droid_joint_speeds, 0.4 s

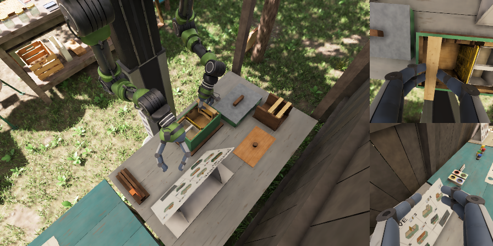R joints -1 -20 138 0 -54 114, 491 -295 406, 58 -58 -58, -70 -71 0, 37, tips 0 -28 145, 12 27 147, -12 27 147. L joints -17 -29 121 35 -79 107, 271 105 175, 1 6 -100, 4 -100 -6, 16, tips 0 17 145, 12 -16 146, -12 -16 146. Torso joints 831. Base. Camera 740 -409 1090, -43 32 -84, 68 73 -6

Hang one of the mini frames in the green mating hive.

[0.00, 0.00, 0.00, 0.00, 0.00, 0.00, 0.70, 0.000, 0.000, 0.000, 0.000, 0.000, 0.000, 0.000, 0.000, 0.000, 0.00, 0.00, -0.05, 0.01, 0.04, -0.03, 0.99, 0.000, 0.000, 0.000, 0.000, 0.000, 0.000, 0.000, 0.000, 0.000, 0.000, 0.000, 0.000, 0.000]
